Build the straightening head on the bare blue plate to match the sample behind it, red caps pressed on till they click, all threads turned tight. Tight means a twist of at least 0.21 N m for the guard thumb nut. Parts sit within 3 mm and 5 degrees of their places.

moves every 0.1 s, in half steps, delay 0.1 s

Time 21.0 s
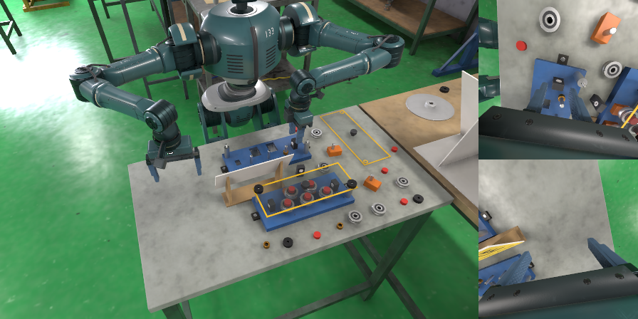C546 R453669398500600501401500483110e392618442 L544680452500600500534500406044e613620481

L564460494500508500500
L587490490500512500500
L594508487500512500500
L596518487502512500500e539510564
L594520487500512498500e532508559
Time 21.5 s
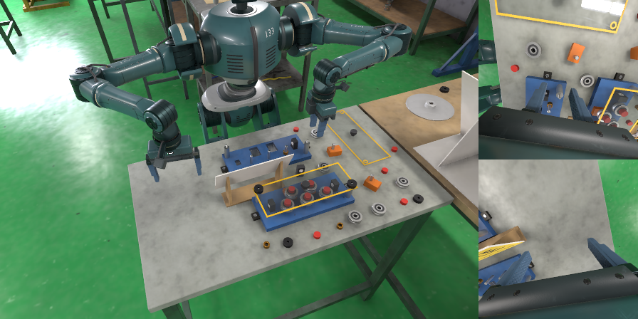C546 R453669398500600501401500483110e392618442 L562674450499600500526500403044e623617494

L583524489500510498500e525512549
L565528492500508500500e516512535
L538526495e509508520
L513518498e501508504
L502508500500500498500
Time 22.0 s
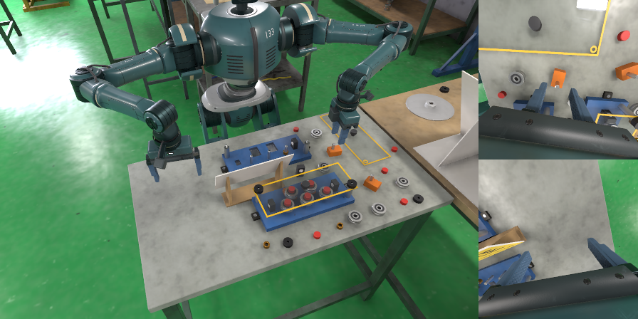C546 R453669398500600501401500483110e392619442 L579680448499600500519500402044e628620505

L500506500
hold
hold
hold
L500518500500502500500
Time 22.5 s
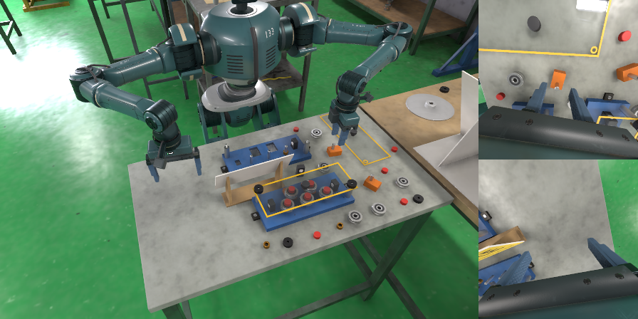C546 R453669398500600501401500483110e392618442 L579681448500600500519500402044e628621505

L500538502500504500500
L500550502
L500546500
L500544500
L500540500500500500479
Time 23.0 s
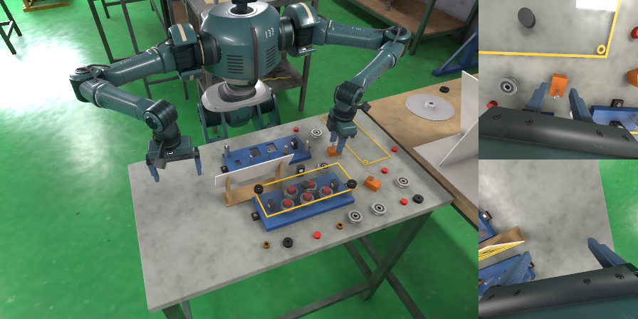C546 R453669398500600501401500483110e392618442 L579691448500600500517500402044e628624504

L500526500
L500510500
L500502500
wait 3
L500502500500500500490
hold
hold
L500472500
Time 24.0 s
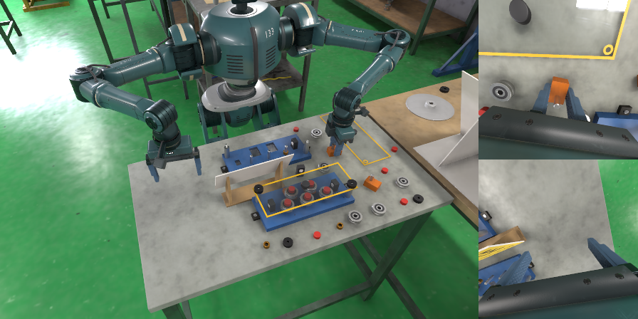C546 R453669398500600501401500483110e392618442 L579695448500600500517500402030e628627503

L498440500
L496408497498498500500
L490396500500494500500
L476404500500482500500e492452488
L458426498500470500500e486458475
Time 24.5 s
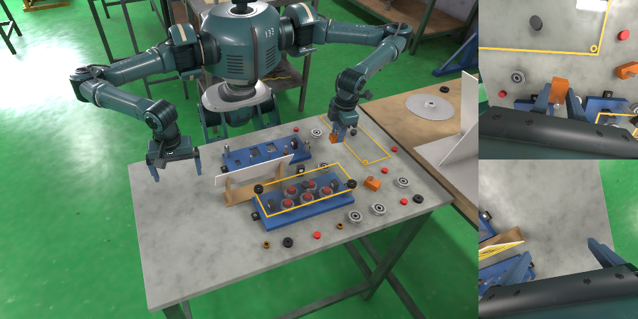C546 R453669398500600501401500483110e392618442 L577677448500600500520500402030e628621504

L447460498500464500500
L445486498500462500500
L447502500500462500500
L447504500500462500500
L445504500500462500500
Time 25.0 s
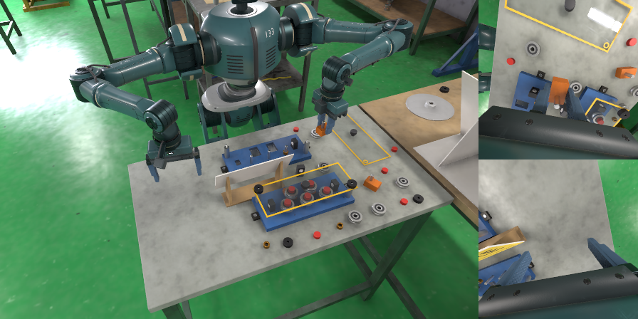C546 R453669398500600501401500483110e392618442 L564670448500600500551500414029e624615496

L445504498498462502500
L445504498498460502500
L445504500500460500500
L445504500500462500500
L445504500500462500500
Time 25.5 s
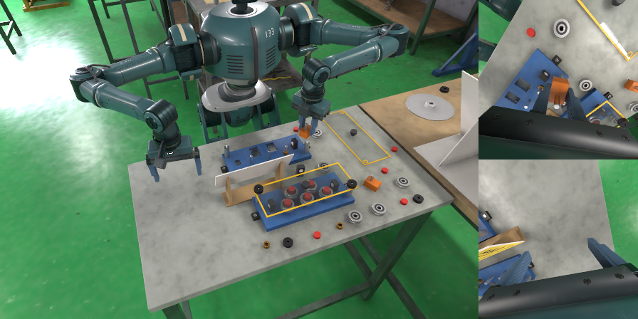C546 R453669398500600501401500483110e392618442 L550671448500600500577500437029e617614486

L447504498500460500500
L445504498500460500500e462492462
L445504500500462500500e460490464
L447504500498462500500e458492466
L447504500498460502500e457496468
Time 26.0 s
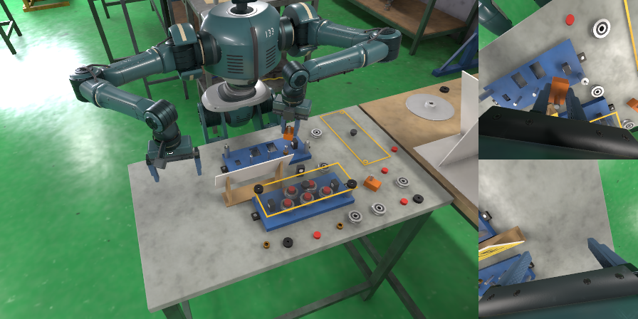C546 R453669398500600501401500483110e392618442 L535673448501600500595499470029e605612474

L445504498500460502500e459494470
L445504500500462500500
L445504500500462500500
L447502500498462500500
L447504500500462500500
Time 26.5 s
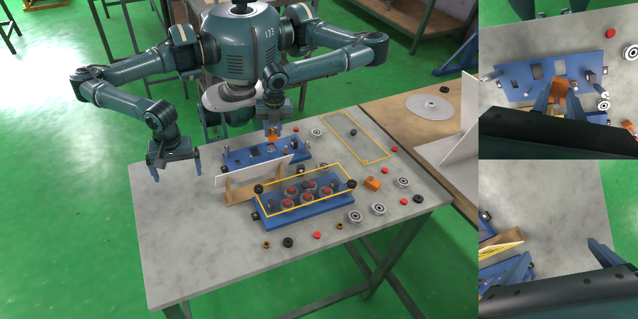C546 R453669398500600501401500483110e392618442 L522674448500600500600500501029e596611468

L445508498500460500500
L447518498500462502500
L459542501498472502500
L475560502500482500500
L490550500500492500500
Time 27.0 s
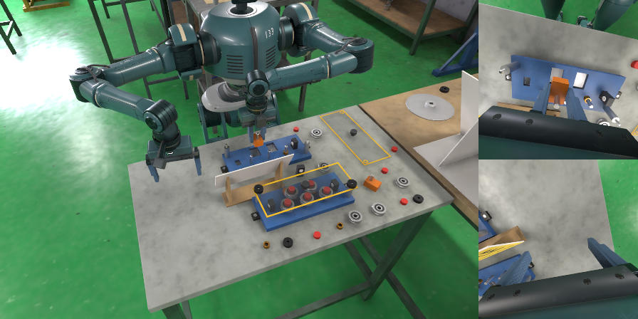C546 R453669398500600501401500483110e392618442 L510681448500600500595500531029e584613462

L496524499
L500506500
L502502500
hold
L500500500
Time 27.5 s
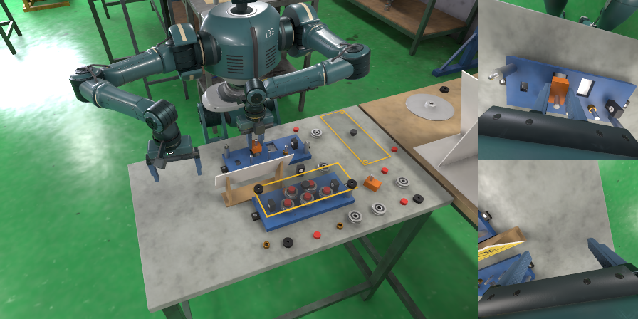C546 R453669398500600501401500483110e392618442 L509686448500600500594500533029e582617461

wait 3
L500506502
L497512504
L497516504
L500518502
L502520500
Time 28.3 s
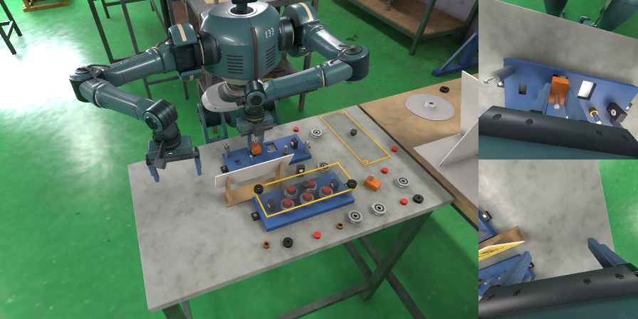C546 R453669398500600501401500483110e392618442 L508689448500600500594500533029e582618460

L500522498
L500518500
L500510500
L500502500
hold
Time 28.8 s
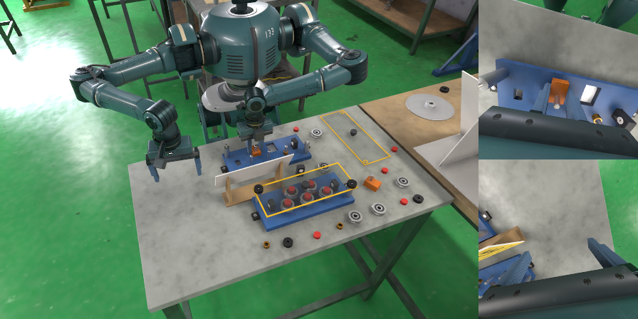C546 R453669398500600501401500483110e392618442 L509694448500600500594500533029e581621460

hold
L500502500500500498510
L500502500500500498508
hold
hold
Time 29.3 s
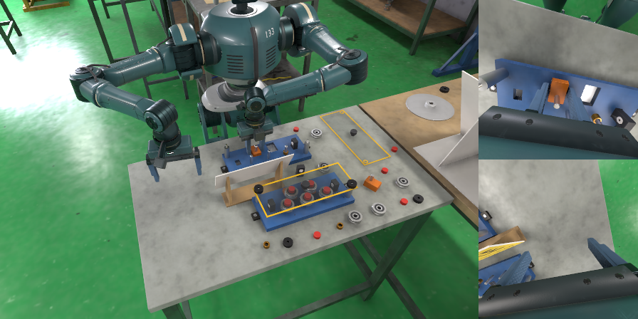C546 R453669398500600501401500483110e392618442 L509694448500600500594500533037e581621460

L500488498
L505460497
L520432491500496500507
L544420484500494500500
L570432472500490500500
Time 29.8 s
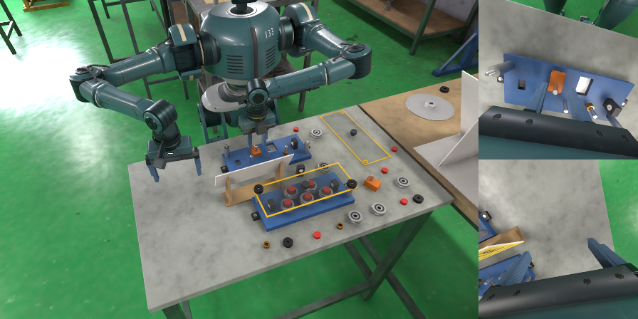C546 R452669398500600501401500483110e392618442 L511684447500600500594500535044e583617461

L590458466500488500500
L601482460502486500500
L605496458502486500500
L605502458500484500500
L607502459500484498500
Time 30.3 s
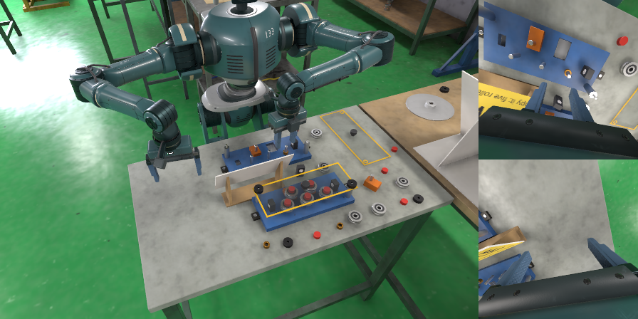C546 R453669398500600501401500483110e392618442 L536676437500600500589500545044e601613471

L607502459500486498500
L606502456500486500500
L606504456500486500500
L608502457500486498500e527500529
L607502459498486498500e522500524
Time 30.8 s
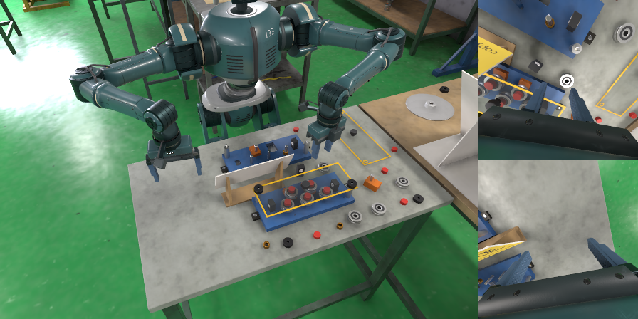C546 R453669398500600501401500483110e392618442 L563677426499600501583500556044e613615481

L605500458498484500500e517500519
L605502458500484500500e512504514
L606502456500484498500e504508503
L599506459500486498500
L588514465498488500500
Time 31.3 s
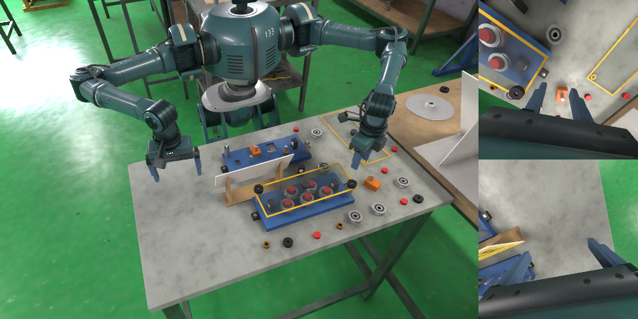C546 R453669398500600501401500483110e392618442 L590677414500600501574500567044e616616485

L561520477498492500500
L527518487
L505512497
L498506500
hold
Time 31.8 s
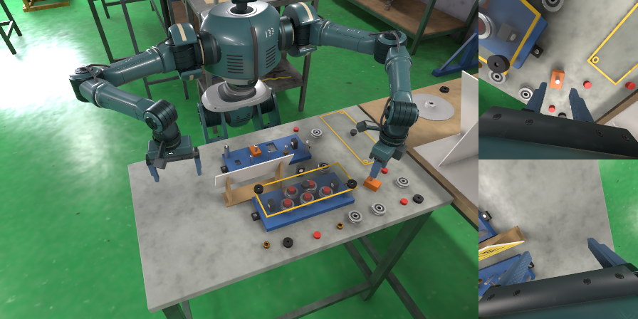C546 R453669398500600501401500483110e392618442 L601681410500600500571500571044e616619484

hold
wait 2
L497518495500498500500
L495538493500496500500
L497548495
L500546500
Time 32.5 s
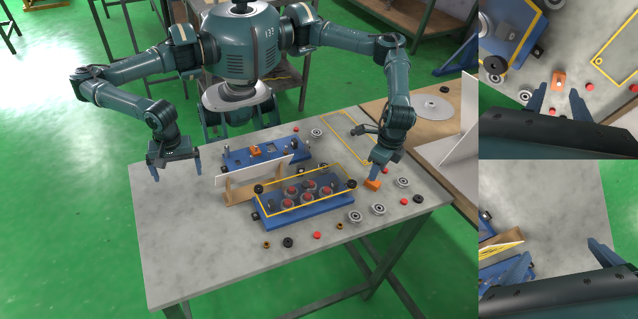C546 R453669398500600501401500483110e392618442 L600685409500600500570500572044e615621483

L500542500
L500540500500500500479
L500526500
hold
L500502500
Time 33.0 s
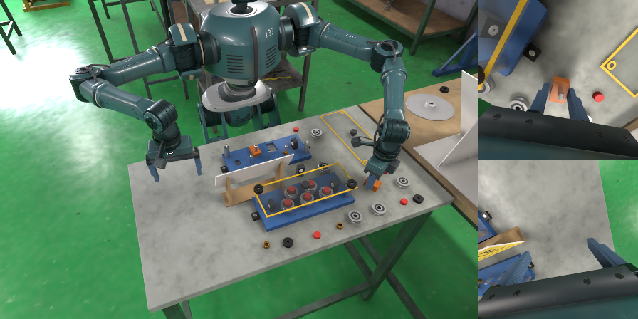C546 R453669398500600501401500483110e392618442 L600695409500600500569500572030e615625482

hold
hold
L500472500500500500490
L498442500500502500500
L493408503500510500500
L486400508500518500500
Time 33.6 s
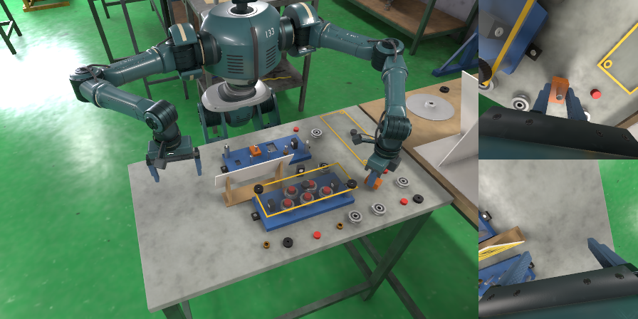C546 R453669398500600501401500483110e392618442 L600688409500600500570500571030e615621483

L478420510500528500500
L473456513500534500500
L470482517502538500500
L470492517502540500500
L470496517500540500500
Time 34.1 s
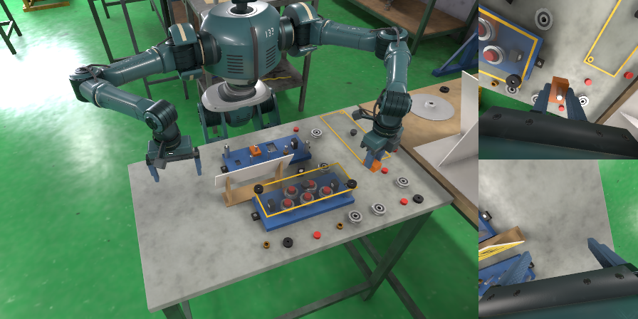C546 R453669398500600501401500483110e392618442 L595674412500600500586500552029e616616485

L473496515500538500500
L472496517500538502500e503492505
L470496517500538502500
L470496517500538500500
L471496515500540500500
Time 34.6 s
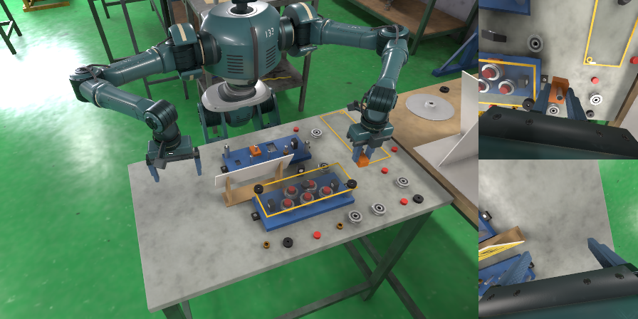C546 R453669398500600501401500483110e392618442 L587673417500600500598500519029e617615486

L471496515502540500500
L470496517502538500500
L468496517500538500500
L471496515500538500500
L473496515500538502500
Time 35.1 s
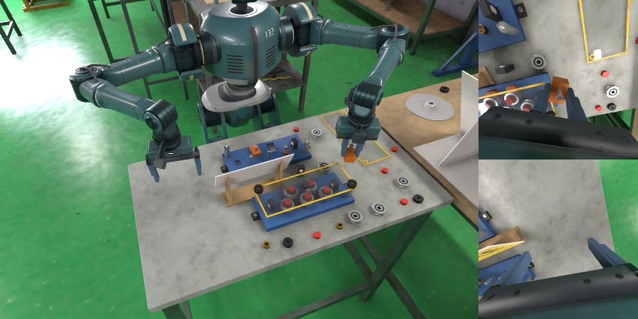C546 R453669398500600501401500483110e392618442 L579673422501600500598499480029e617615486

L470496517500540502500
L470498517500540500500
L470498517500540500500
L470496517500538500500
L470496517500538500500
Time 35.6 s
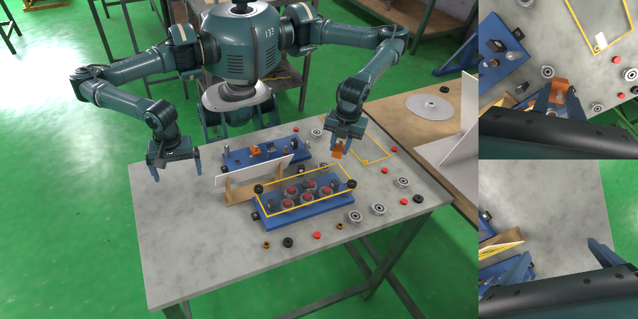C546 R453669398500600501401500483110e392618442 L571672426500600500585500447029e617615486

L471496515502538500500
L471496515502538500500
L470496517500540500500e495492495
L472496517500540500500
L472496517500538500500
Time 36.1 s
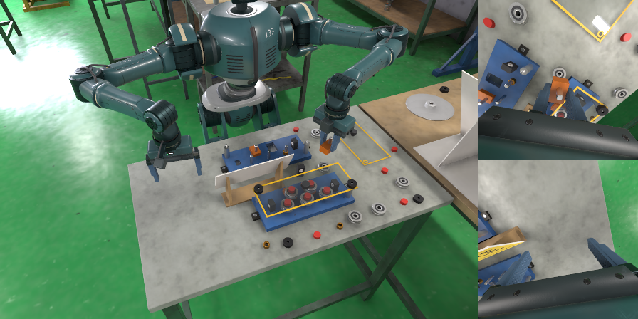C546 R453669398500600501401500483110e392618442 L564672430500600500564500424029e616614485

L470496517500538502500
L470496517500538500500
L471496515500540500500
L471496515500538500500
L470496517502538500500
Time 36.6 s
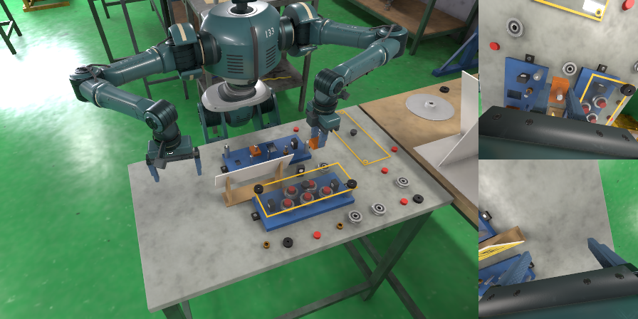C546 R453669398500600501401500483110e392618442 L557671434500600499534499406029e615614483

L470496517502540500500
L470496517500540500500
L470498517500538500500
L470498517500538500500
L471496515500538500500
